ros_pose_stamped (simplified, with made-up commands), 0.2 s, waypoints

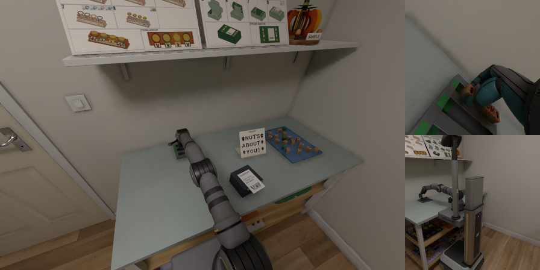R 759 20 33, 14 -1 -99, 99 -2 14, 13, tips 12 21 104, 12 56 105, 6 38 53. Base. Camera 21 128 677, 74 -28 -62, -36 -93 0
pose: {position: {x: 0.7587, y: 0.0200, z: 0.0326}, orientation: {x: 0.713, y: 0.697, z: 0.046, w: 0.052}}
gripper: {position: 0.0134}
thumb: {thumb_x: 0.0123, thumb_y: 0.0212, thumb_z: 0.1038}
index: {index_x: 0.0125, index_y: 0.0565, index_z: 0.1053}
middle: {middle_x: 0.0057, middle_y: 0.0379, middle_z: 0.0529}
base: {forward: 0.0000, left: 0.0000, turn_left: 0.000}

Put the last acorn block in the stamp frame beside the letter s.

pose: {position: {x: 0.7588, y: 0.0202, z: 0.0332}, orientation: {x: 0.713, y: 0.697, z: 0.046, w: 0.052}}
gripper: {position: 0.0151}
thumb: {thumb_x: 0.0123, thumb_y: 0.0199, thumb_z: 0.1039}
index: {index_x: 0.0125, index_y: 0.0568, index_z: 0.1053}
middle: {middle_x: 0.0057, middle_y: 0.0380, middle_z: 0.0528}
